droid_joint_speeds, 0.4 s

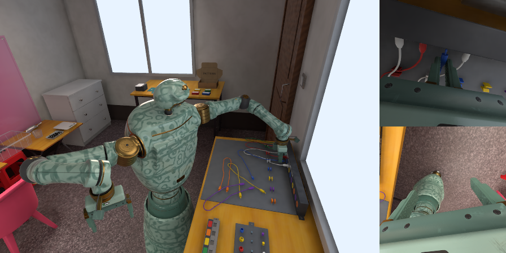R joints 72 109 -39 132 -111 124 -173, 298 -427 259, 0 1 -100, -36 -93 -1, 110. L joints 109 77 -115 88 112 -80 64, 483 527 44, 7 4 -100, 50 -87 0, 12. Torso joints 233. Base. Camera 825 -556 860, -63 61 -48, 71 70 -5

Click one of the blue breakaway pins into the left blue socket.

[0.00, 0.00, 0.00, 0.00, 0.00, 0.00, 0.00, 0.00, 0.00, 0.01, 0.00, 0.01, 0.00, -0.01, 0.01, 1.00, 0.000, 0.000, 0.000, 0.000]
